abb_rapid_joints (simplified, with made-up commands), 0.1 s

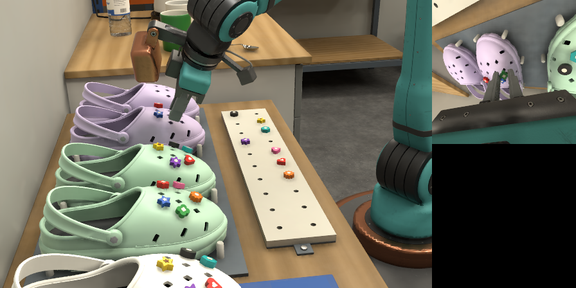R joints -48 -2 111 -33 67 46, 535 363 101, 45 -25 -86, -16 92 -35, 17. Camera 264 1239 446, 20 -89 -41, -98 -21 -3
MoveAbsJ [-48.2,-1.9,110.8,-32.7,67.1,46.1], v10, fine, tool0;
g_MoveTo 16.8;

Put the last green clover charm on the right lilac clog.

MoveAbsJ [-47.9,-1.7,111.2,-32.8,66.4,46.3], v20, fine, tool0;
g_MoveTo 0.0;
